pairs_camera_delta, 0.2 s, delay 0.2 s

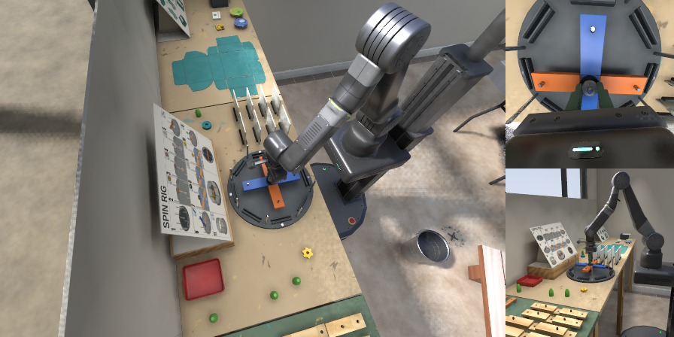R 74 35 926, -2 47 88, -36 -83 43, 27. Base. Camera 917, 2 -47 -88

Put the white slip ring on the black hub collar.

position x=+0 y=+0 z=+1 grip=+19 | base forward=+0 left=+0 turn_left=+0.0
